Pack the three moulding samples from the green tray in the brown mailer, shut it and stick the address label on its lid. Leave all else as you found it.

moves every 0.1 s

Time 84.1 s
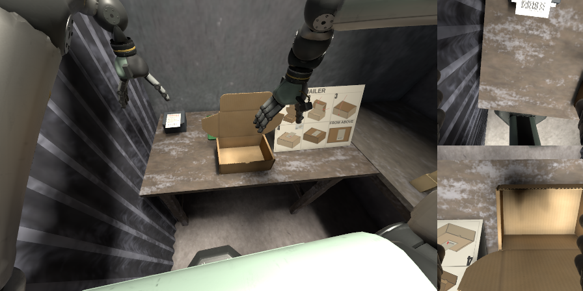C549 R552582344500600499401500483126t500425645i523574647m500574647r477574647e603497290 L434574367500600499599500516126t500576645i523426647m500426647r477426647e449504293

R499499499 L499500498
R499497499 L499498498
R499493498e498495502 L499494498e497497502
R499488498e498489502 L499488498e498490502
R499483498e498483503 L500483497e497485502
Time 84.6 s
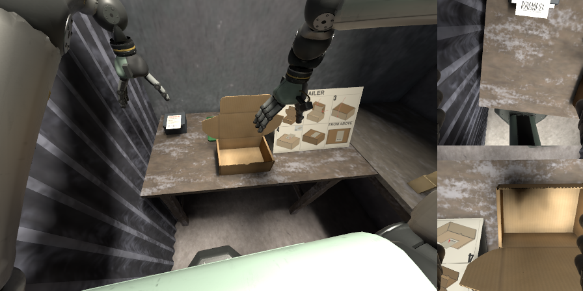C549 R552582344500600499401500483126t500425645i523574647m500574647r477574647e603498289 L434574367500600499599500516126t500576645i523426647m500426647r477426647e449505293

R499479498e497480502 L500479497e496483502
R499475499e497478501 L499476498e493482502
R499473499e497478501 L498475498e492481502
R499475499e497479501 L499476498e493481502
R499478499e497479502 L500478498e495481502
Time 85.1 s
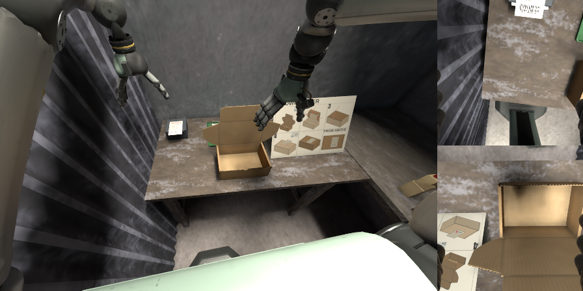C549 R552580344500600499401500483126t500425645i523574647m500574647r477574647e602497289 L434572367500600499599500516126t500576645i523426647m500426647r477426647e448505293

R500479498e498480502 L499479498e496482502
R500481498e498481503 L499481498e497483502
R499480498e498480503 L499481498e497483502
R499478498e497479502 L499479498e497482502
R499478499e497479502 L499478497e496482502
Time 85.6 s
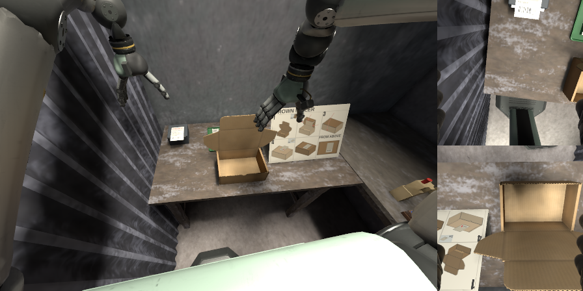C549 R552581344500600499401500483126t500425645i523574647m500574647r477574647e602497289 L434572367500600499599500516126t500576645i523426647m500426647r477426647e448505293

R499478499e497480502 L499479497e496482502
R499479498e498481503 L499480498e497483502
R499479498e498480503 L499480498e496483502
R499480499e497480503 L500480498e496482502
R499479499e497480502 L499479498e496482502
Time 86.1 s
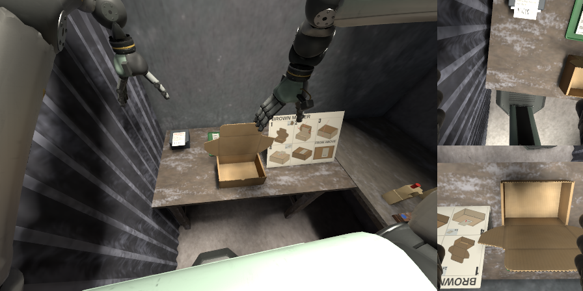C549 R552581344500600499401500483126t500425645i523574647m500574647r477574647e602497289 L434572367500600499599500516126t500576645i523426647m500426647r477426647e448504293

R499478498e498479502 L499479497e496482502
R499478498e498479502 L499480497e497482502
R499480498e498480503 L499481497e497483503
R500482498e498481504 L499482498e498483503
R499487499e499485504 L499487498e500486503
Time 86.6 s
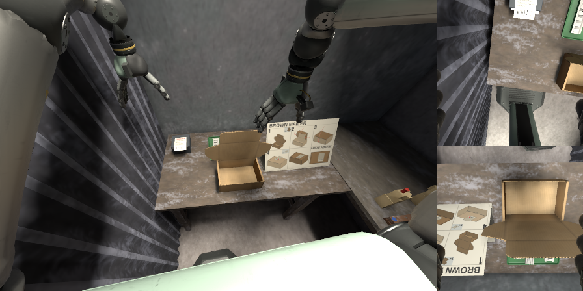C549 R552582344500600499401500483126t500425645i523574647m500574647r477574647e603497289 L433574367500600499599500516126t500576645i523426647m500426647r477426647e449505293

R499492499e498491504 L500493498e499493502
Le497500502
L499499497
hold
hold
hold
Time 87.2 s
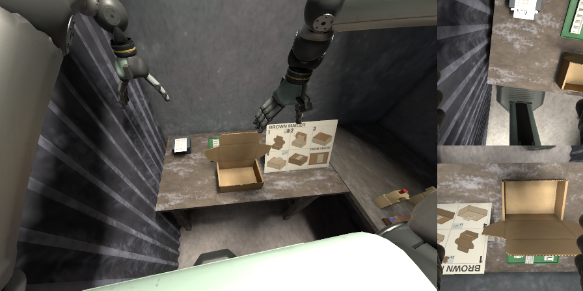C549 R552583344500600499401500483126t500425645i523574647m500574647r477574647e603497289 L434574367500600499599500516126t500576645i523426647m500426647r477426647e450504293

B501499498
B505495490
B511488477
B518480463
B523474451
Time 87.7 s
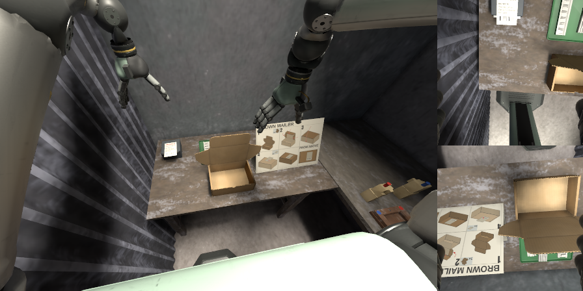C549 R553582345501600500401501483126t500425645i523574647m500574647r477574647e602497292 L434574368500600500599500516126t500576645i523426647m500426647r477426647e449504292

B528469440
B530465433
B532462430
B533461428
B532461428
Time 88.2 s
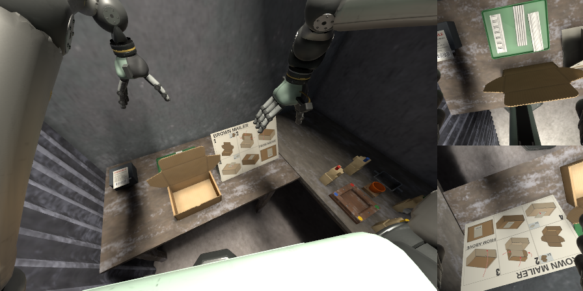C549 R552583343500600499401500483126t500425645i523574647m500574647r477574647e599497289 L434574366500600499599500516126t500576645i523426647m500426647r477426647e446504288

B530464432
B528467438
B524472446
B519478458
B514485471
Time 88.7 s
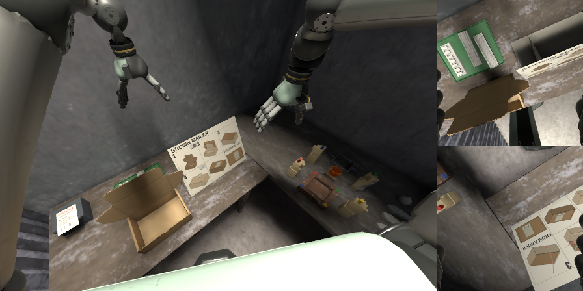C549 R552583343500600499401499483126t500425645i523574647m500574647r477574647e600497288 L433574366499600499599501516126t500576645i523426647m500426647r477426647e447503290

B507493485
hold
hold
hold
hold
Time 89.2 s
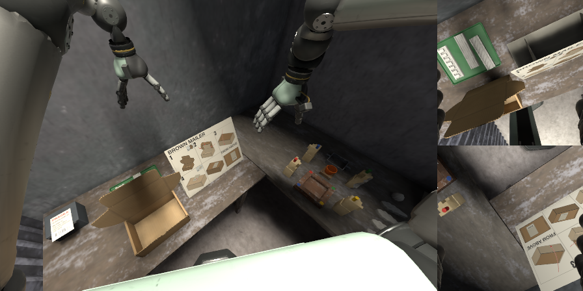C549 R552582344500600499401500483126t500425645i523574647m500574647r477574647e604497290 L433574367500600499599500516126t500576645i523426647m500426647r477426647e451504294

hold
hold
hold
hold
hold
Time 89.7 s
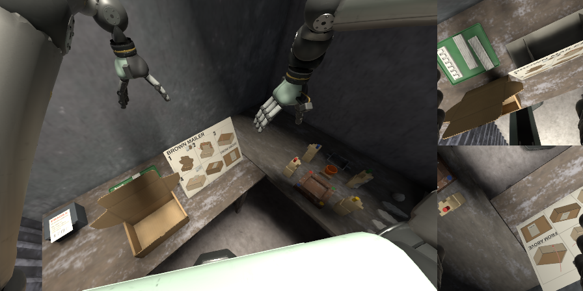C549 R552583344500600499401500483126t500425645i523574647m500574647r477574647e603497289 L433574367500600499599501516126t500576645i523426647m500426647r477426647e449504293

hold
R503500499502500503500t500503500i500497500m500497500r500497500 L493501494500499500500t500496500i500504500m500504500r500504500
R508501500504500506500t500505500i500495500m500495500r500495500 L486503489500498500500t500493500i500507500m500507500r500507500e501493495
R514501499507501510500 L475504481501497500500t500490500i500510500m500510500r500510500e504486490
R517501497510502513500t500504500i500496500m500496500r500496500 L465505473501495500500t500489500i500510500m500510500r500510500e501484488
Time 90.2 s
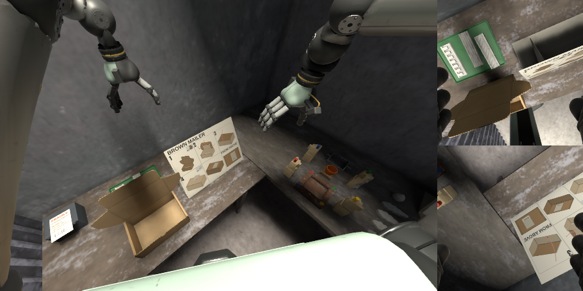C549 R556583344489599507402490484122t500429645i523569647m500569647r477569647e613502284 L425576361500600500598500520115t500568645i523435647m500435647r477435647e452500289

R516503497511503515500t500503500i500496500m500496500r500496500 L459506469500494500500t500490500i500511500m500511500r500511500e497487490
R513505499511503515500t500503500i500496500m500496500r500496500 L456508468500494500500t500492500i500511500m500511500r500511500e495493495
R507507502510503515500t500503500i500496500m500496500r500496500 L455513471500494500500t500494500i500511500m500511500r500511500e494499500
R503509503509504515500t500503500i500496500m500496500r500496500 L457518475500493500500t500494500i500511500m500511500r500511500
R500510505510504515500t500503500i500496500m500496500r500496500 L458523477500493500500t500494500i500511500m500511500r500511500
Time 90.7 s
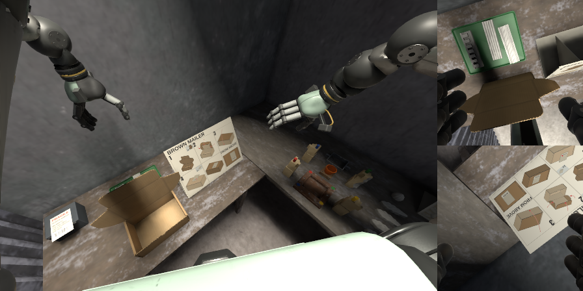C549 R561587346462588528408464486111t500434646i523562647m500562647r477562647e635527271 L402583347501600500595499532089t500557646i523450647m500450647r477450647e449496288

R499511505510505515500t500503499i500496499m500496499r500496499 L461527478500493501500t500493499i500511500m500511500r500511500
R498511505510505515500t500503499i500496499m500496499r500496499 L465531480500492501500t500492499i500511500m500511500r500511500
R497511505510505514500t500503500i500496500m500496500r500496500 L467535481500492500500t500491500i500510500m500510500r500510500
R495511506510506514500t500504500i500495500m500495500r500495500 L468538483500492500500t500490500i500505500m500505500r500505500
R493512507510507514500t500504500i500494500m500494500r500494500 L468541484500492501500t500490500i500504500m500504500r500504500e479518512
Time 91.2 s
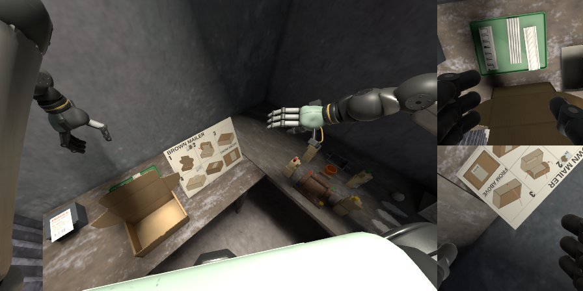C549 R559593351444567548419442486100t500438645i523556647m500556647r477556647e642559259 L383603337501600500589500546066t500547645i523463647m500463647r477463647e442504294

R493511506509508514500t500504500 L471542486500493501500t500490500
R494511505509509514500t500504500i500495500m500495500r500495500 L475543488501494500500t500499500i500503500m500503500r500503500
R494511504509510514500t500504500i500494500m500494500r500494500e490545475 L478544490501494500500t500489499i500508499m500508499r500508499
R494510504508510513500t500504500 L482545492500495501500t500498500i500500499m500500499r500500499
R494510503507510513500t500505500i500495500m500495500r500495500 L486546493500496501500t500499500i500499500m500499500r500499500
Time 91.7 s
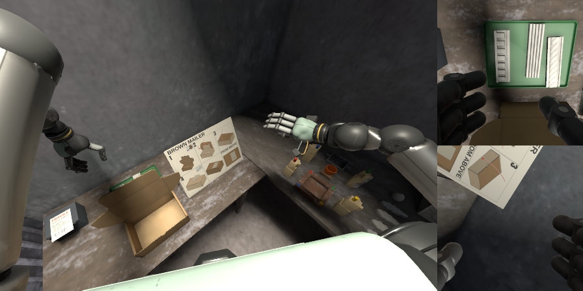C549 R556599355440543567434425489087t500443645i523548646m500548646r477548646e638585246 L371627332500600500583500555052t500537645i523468646m500468646r477468646e431517300

R493509503507511514500t500505500i500495500m500495500r500495500 L488548494500496500500t500499500
R492508504507512513500t500505500i500495500m500495500r500495500 L490548497501497500500
R492507504507512513500t500505500i500495500m500495500r500495500 L492549498501497500500i500499500m500499500r500499500e490541510
R491507505506512513500t500505500i500495500m500495500r500495500 L494550498500498500500
R490507507505513512500t500506500i500495500m500495500r500495500 L495550498500498500500e491544506
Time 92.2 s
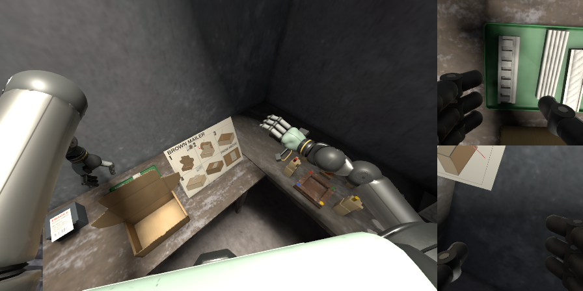C549 R552603359449520584453412492075t500449645i523542646m500542646r477542646e624608234 L367655331501600500580500560054t500537645i523465647m500465647r477465647e423537306

R489506510504514512500t500505500i500495500m500495500r500495500 L495548498501498501500e491542503
R487505512502514512500t500505500i500495500m500495500r500495500 L495544498501498501500e494542501
R484505515500514512500t500505500i500495500m500495500r500495500 L496533498500498500500e494535499
R481503519498514511500i500495500m500495500r500495500 L498520498
R479499521495513511500t500505500i500495500m500495500r500495500 L499508499
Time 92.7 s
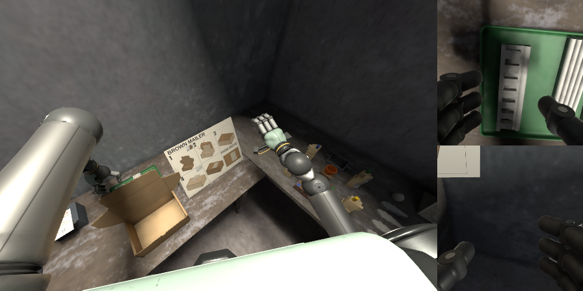C549 R544606369470511595473404503062t500456645i523535646m500535646r477535646e600629235 L365674330500600500578500562054t500537645i523465647m500465647r477465647e420556306

R478497522493512512500t500505500i500495500m500495500r500495500 L500502499
R479495522491511512500t500505500i500495500m500495500r500495500
R482494521490509511500t500505500i500495500m500495500r500495500
R486495516491507509500t500505500i500495500m500495500r500495500
R491496510493505506500t500505500i500495500m500495500r500495500
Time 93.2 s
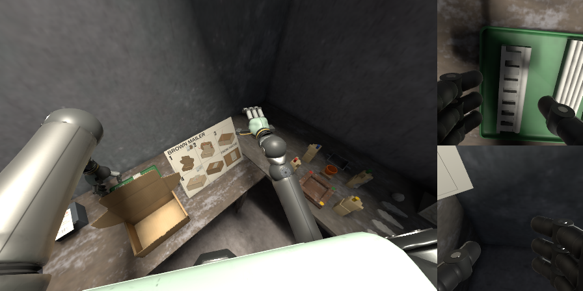C549 R535604380483523596494403522049t500462645i523528646m500528646r477528646e574638251 L365674330500600500578500562054t500537645i523465647m500465647r477465647e420557306

R497498503496502503500t500505500i500495500m500495500r500495500
Rt500505500i500495500m500495500r500495500
Rt500505500i500495500m500495500r500495500
R502499499t500505500i500495500m500495500r500495500
Rt500506500i500495500m500495500r500495500
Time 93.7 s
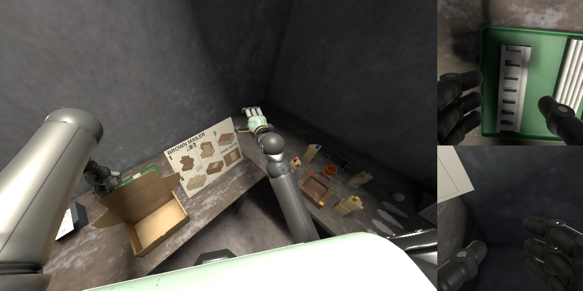C549 R534604381484525596496403524035t500468645i523521646m500521646r477521646e571638254 L365674330500600500578500562054t500537645i523465647m500465647r477465647e420556306

Rt500506500i500495500m500495500r500495500
Rt500506500i500495500m500495500r500495500
R501499498t500506500i500495500m500495500r500495500 L501499498
Rt500506500i500495500m500495500r500495500
Rt500506500i500495500m500495500r500495500 L501498498
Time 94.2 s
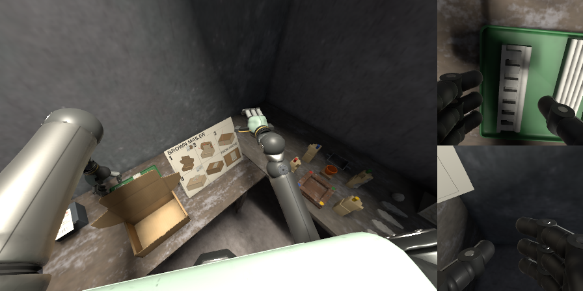C549 R534604380484525596496403524021t500476645i523514647m500514647r477514646e572638254 L365674330500600500578500562054t500537645i523465647m500465647r477465647e420556306

Rt500506500i500495500m500495500r500495500 L501498499
R501499499t500506500i500495500m500495500r500495500
Rt500506500i500495500m500495500r500495500
Rt500506500i500495500m500495500r500495500
Rt500506500i500495500m500495500r500495500
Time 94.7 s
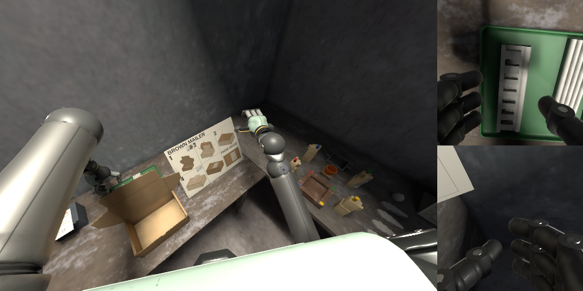C549 R534604380484525596496403524006t500484645i523508647m500508647r477508647e572638254 L365674330500600500578500562054t500537645i523465647m500465647r477465647e420556306

Rt500506500i500496500m500496500r500496500
Rt500506500 L501500498
Rt500506500 L504505497
Rt500506500 L507512494
Rt500503499i500499500m500498500r500499500 L511521491
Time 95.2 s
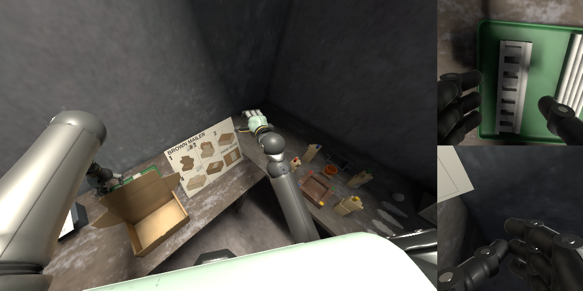C549 R534604380484525596496403524000t500490646i523504647m500506647r477504647e572638254 L367678328500600500578500562054t500537645i523465647m500465647r477465647e421558306

Rt500510495i500495498m500494497r500495498 L514527490
Rt500504497i500498499m500497498r500498499 L513528490501500501500
Rt500503498 L510527491e509524498
Rt500502499m500496499 L507525493e504525497
Rm500496499 L505521495t500497500i500502500m500502500r500502500
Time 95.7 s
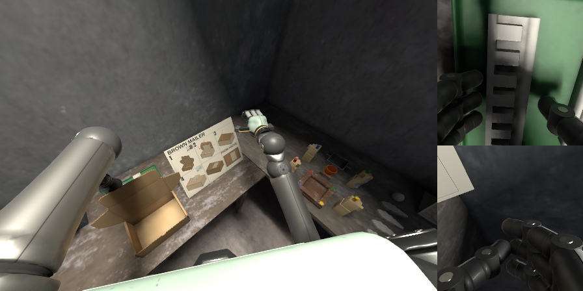C549 R534604380484525596496403524000t500492644i523502646m500506647r477502646e572638254 L372693324500600500578500562054t500537645i523465647m500465647r477465647e425569306

L502514497t500494500i500506500m500506500r500506500
L501507498t500491500i500509500m500509500r500509500
L501503499i500507500m500507500r500507500
Lt500492498i500504499m500504499r500504499
Lt500485496i500506499m500507499r500508499
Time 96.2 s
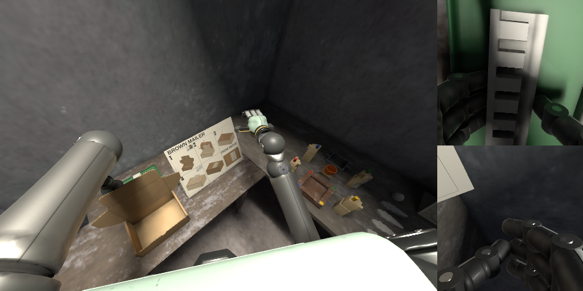C549 R534604381484525596496403524000t500492645i523502646m500506647r477502646e571638254 L372695324499600500579500562041t500530645i523472646m500471646r477471646e425572305

Lt500478493i500510498m500510498r500510498
L501501499i500511498m500511498
L501494499i500512497m500512497r500512498
L500484498m500513497
L496470496502500501500
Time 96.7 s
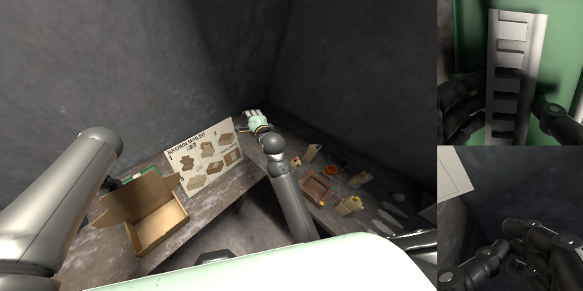C549 R534604380484525596496403524000t500492645i523502646m500506647r477502646e572638254 L373690323499600501578500562038t500528644i523472646m500472646r477472646e426570305

L491462491504501502500t500480493
Rm500497499 L482461484507502504500
L475464476510502506500e499480502
L472467469512502508500e497483501
L474472465513502510500e498489501
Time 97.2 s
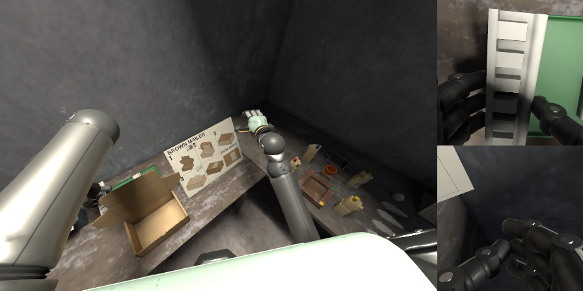C549 R534604380484525596496403524000t500492645i523502646m500506647r477502646e572638254 L360671312488598518581499559038t500528644i523472646m500472646r477472646e429558308

L479477460512502513500e500496500
L484481459511503514500e497500500
L490486458509504515500e497508498
L494491459507506516500e498514499
L498496463504508516500
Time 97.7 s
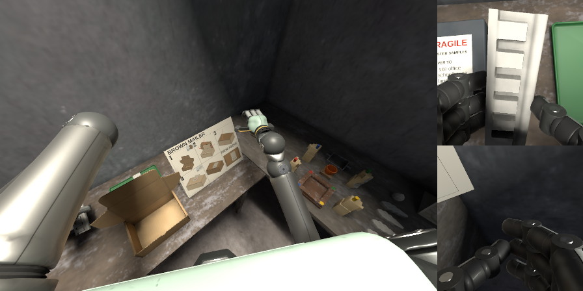C549 R534603381484525596496403524000t500492645i523502646m500506647r477502646e572638254 L353663291465586537585512552038t500528644i523472646m500472646r477472646e427560307

L500500467502510515500
L502505470501512514500
L503509472500513513500
L504513473499514512500
L503516474499515511500
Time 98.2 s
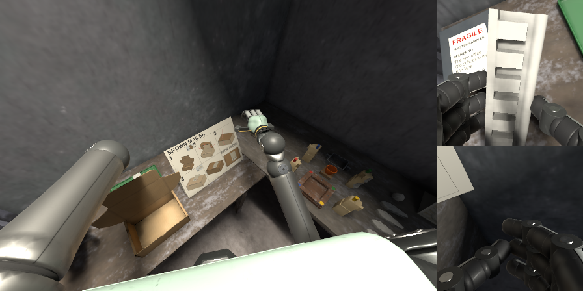C549 R534603381484525596496403524000t500492645i523502646m500506647r477502646e572638254 L354668276455576547589534530038t500528644i523472646m500472646r477472646e427579303

L501517472498516510500
L496517467497516509500
L489514464496516507500e508559462
L483510464495516504500e507557455
L480504468493516501500
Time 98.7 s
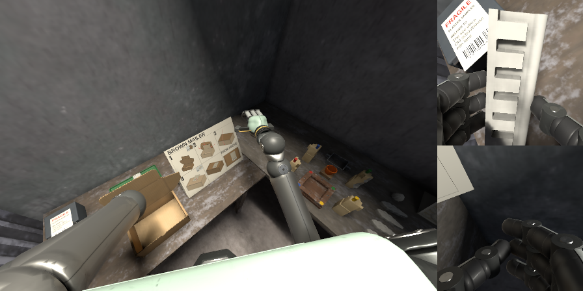C549 R534604381484525596496403524000t500492645i523502646m500506647r477502646e572638254 L348676259463575554589545498038t500528644i523472646m500472646r477472646e432613284

L479499475491514497500
L485497483488512495500
L494497490486510495500
L501498495485508495500
L508498498485507497500
